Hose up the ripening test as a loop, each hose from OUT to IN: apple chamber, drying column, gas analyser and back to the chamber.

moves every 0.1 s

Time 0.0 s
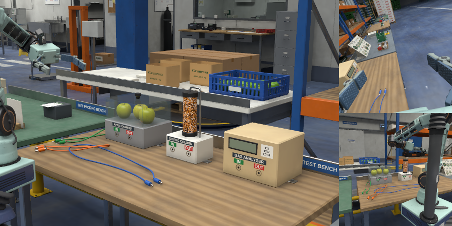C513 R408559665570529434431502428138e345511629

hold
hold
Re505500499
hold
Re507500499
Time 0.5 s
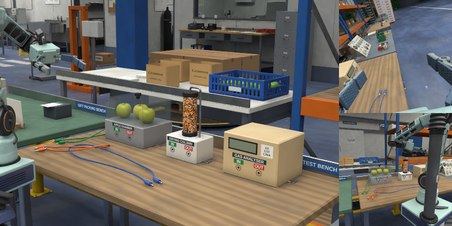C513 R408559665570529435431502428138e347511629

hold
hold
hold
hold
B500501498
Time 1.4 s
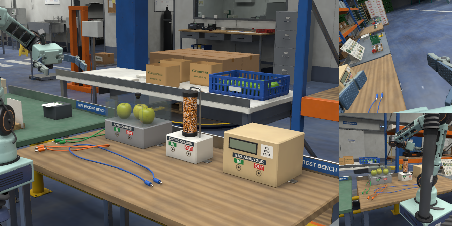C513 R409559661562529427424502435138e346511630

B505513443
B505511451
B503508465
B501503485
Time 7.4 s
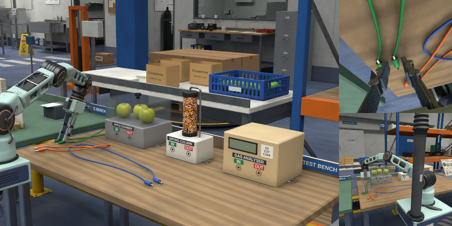C513 R373657791470591472567500426031e379573726

R500506500
R500505500
R500504500
R500503500
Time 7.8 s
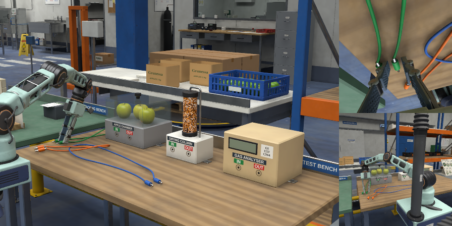C513 R373659791469591472567500426031e379574726

R500503500
R500500500
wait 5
R499501500
R499502500500500500468
hold
hold
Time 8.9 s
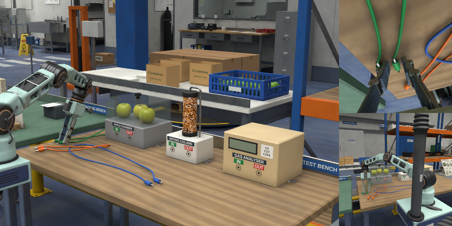C513 R373659791469591473567500426031e379574726

R500502499
hold
hold
hold
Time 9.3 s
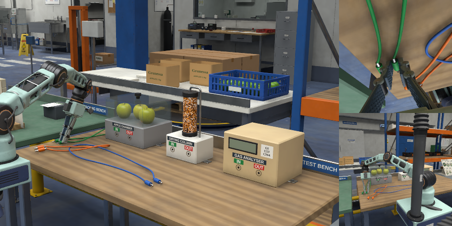C513 R373659791469591473567500426015e379573726

hold
R500499500
R500489500500504500500
R500476500500509500500
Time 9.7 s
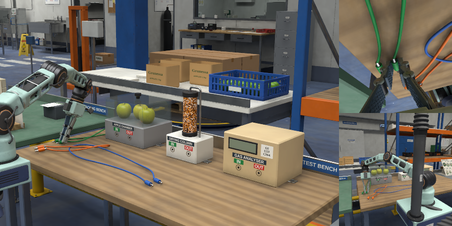C513 R373657791469591473565500424014e379572726

R501467500500518500500
R502467500500525500500
R508472497500528500500
R514479494500529501500
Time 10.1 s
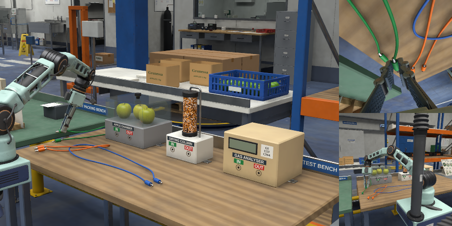C513 R374644790462591485536500407014e383558717

R519488492500528501500
R523494491499528500500
R523497490499528500500
R523499490500528500500
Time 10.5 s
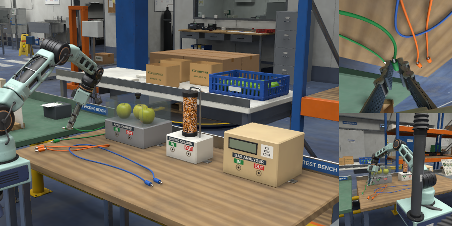C513 R383640786458591502494500400014e388547706

R523499490500528500500
R522500491500528500500
R522500491500529500500
R522500490500529500500
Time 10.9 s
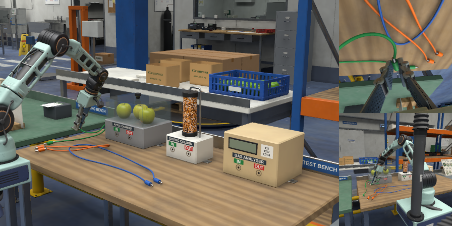C513 R393640782462590520453500412014e388538696

R522500490500529500500
R522500491500528500500
R521499492499527500500
R521500491499528500500
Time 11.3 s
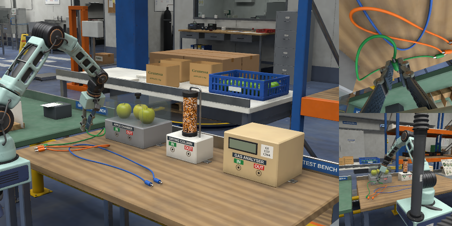C513 R403640778474590535420500440014e386531689

R521500490500528499500
R522500490500528499500e484488493
R523500490500528499500
R523500490499528500500
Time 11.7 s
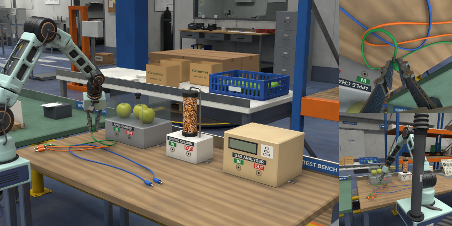C513 R412640774491590543402500479014e380526685

R524500489499529500500
R524501490500528499500
R524501489500528499500
R527501488500529499500
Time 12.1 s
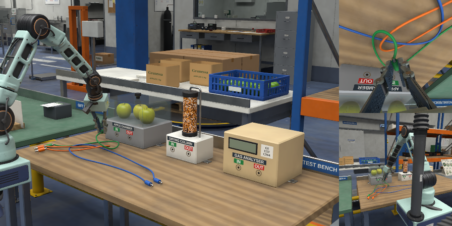C513 R423641769509590543402500522014e374523685

R528503487500529499500
R528508488499527499500
R526515497500525499500
R521521507500520499500
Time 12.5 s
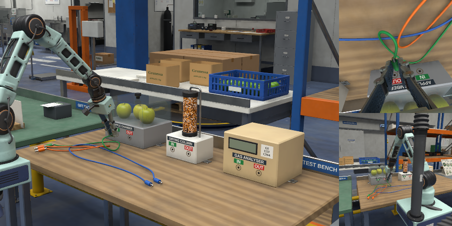C513 R435644765526590536419500558014e368526692

R517522513500512500500
R513517514
R509509508
hold
